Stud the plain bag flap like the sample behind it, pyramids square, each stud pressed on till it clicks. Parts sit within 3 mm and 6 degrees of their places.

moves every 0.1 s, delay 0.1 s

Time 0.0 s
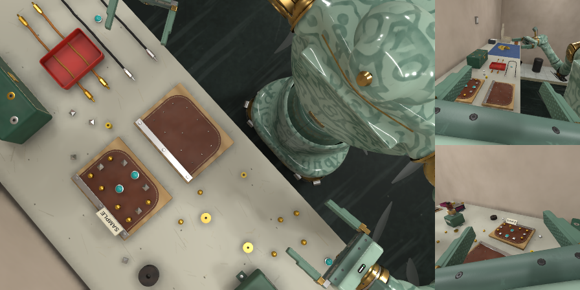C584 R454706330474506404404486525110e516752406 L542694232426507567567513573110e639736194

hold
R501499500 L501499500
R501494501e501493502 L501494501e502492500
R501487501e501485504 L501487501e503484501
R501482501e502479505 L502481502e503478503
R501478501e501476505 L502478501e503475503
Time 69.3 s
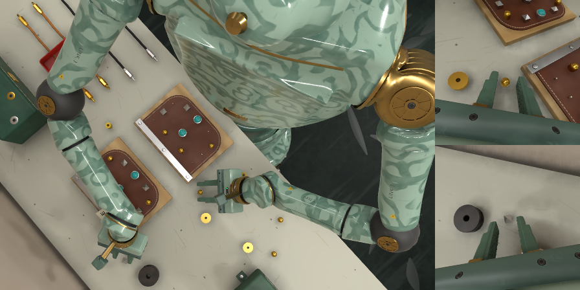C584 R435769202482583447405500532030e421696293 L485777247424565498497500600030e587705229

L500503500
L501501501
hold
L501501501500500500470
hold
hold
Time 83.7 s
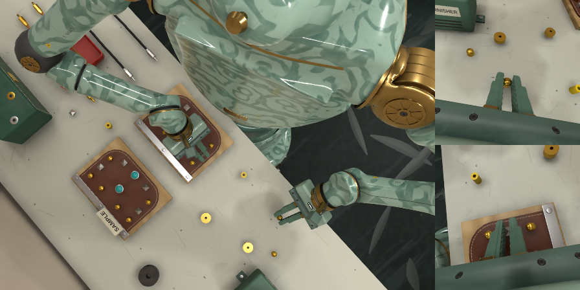C584 R489771268538582457425500433009e407700320 L536767232432564465454500589014e630687243

R501513502 L465490537501518500500
R501501499500500500500 L504502496500499500500
hold
R501501499
hold
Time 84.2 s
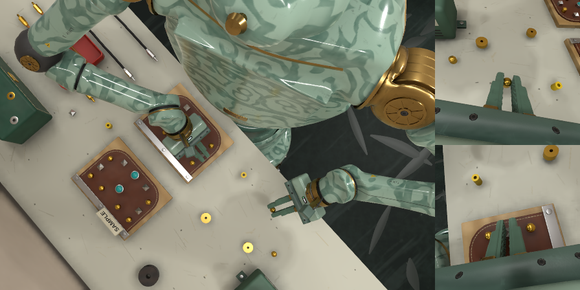C584 R489771268539581456425499433007e407700320 L534766235430565469459500591014e630687243

hold
R490491505500504500500 L492490510500503500500
R480483509500508501500 L483482521500507500500
R469485513499513501500 L472485531500513500500
R463493514498517500504 L465495538500517500500
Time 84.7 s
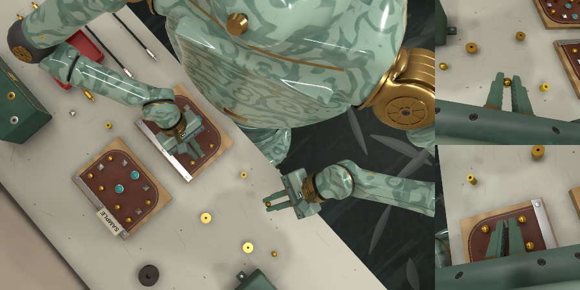C584 R483767270535581453421499439007e404698324 L528761241429565474465500594014e629687241

R459498515498519500500 L462500541500519500500
R459500515498519500505 L463500543500519500500e462517480
R459500515497519500500 L463500543500519500500
R459500516497519500504 L463501542501520500500
R458500516498519500500 L463501542501520500500
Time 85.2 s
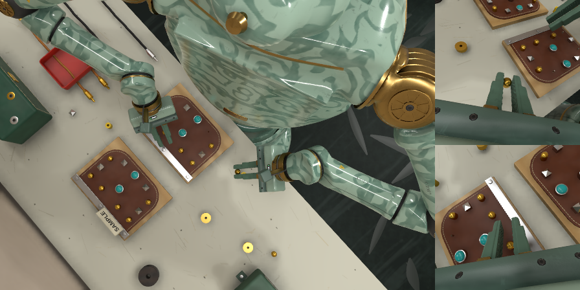C584 R458766279515578440404498473019e398690350 L506761265424564502503500600014e608697231

R458500516498519500504 L464500542500519500500
R459500516498519501500 L464500542500519500500
R459500517498519501504 L464500542500519500500
R458500517498519500500 L465500542500519500500
R458500517498519500503 L465501542500519500500
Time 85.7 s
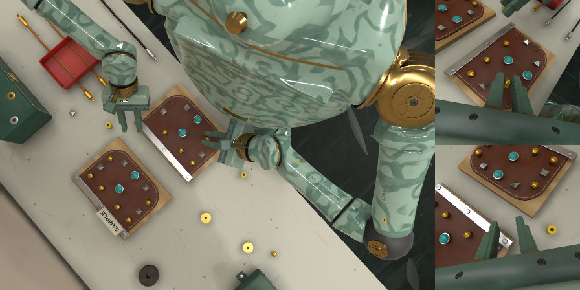C584 R435765288494576436400498507027e396681363 L487761287429564528537500593014e576700225

R458500517498519501500 L466505540500519500500
R458500517498519501500 L468510538500518500500
R459500518498519500500 L475515530500513500500
R459500518498519500500 L482516521500508500500
R459500518498519501500 L492511511501504500500
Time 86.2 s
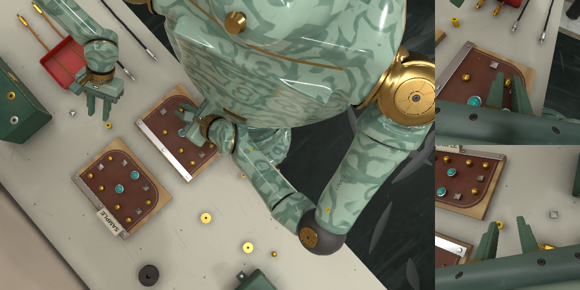C584 R415766296474574438407499538030e396674368 L472766304438564546560500580014e550698228

R460502518498518501500
R466507516498514500500
R473511513499510500500
R485508508 L501500501
hold
